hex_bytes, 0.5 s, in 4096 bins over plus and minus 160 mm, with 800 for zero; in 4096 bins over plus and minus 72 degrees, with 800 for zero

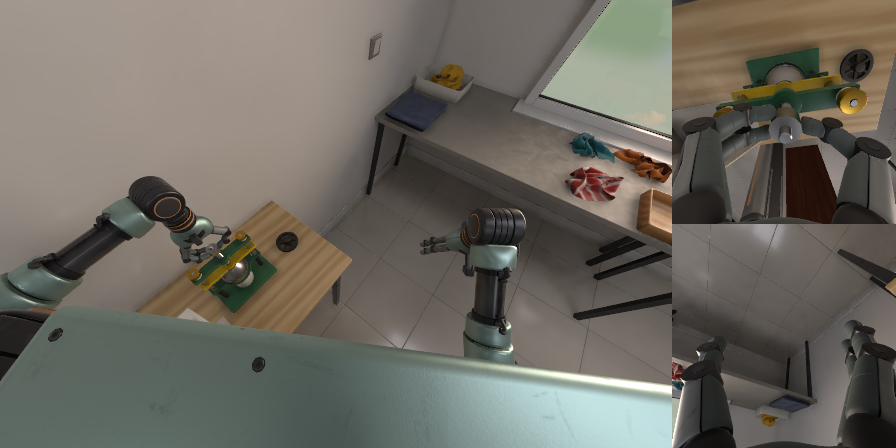R 329 579 278, 15 96 26, -98 12 13, 126, tips 0 -75 146, 12 74 147, -12 74 147. L -348 579 274, 0 100 0, 79 0 62, 24, tips 0 24 129, 12 -16 132, -12 -18 131. Base. Camera 842, 0 85 53, 100 0 0

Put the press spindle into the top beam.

8008008008008008000008008008008008008008008008007FF80489A800800800ED4800800800800800800800800800800800800
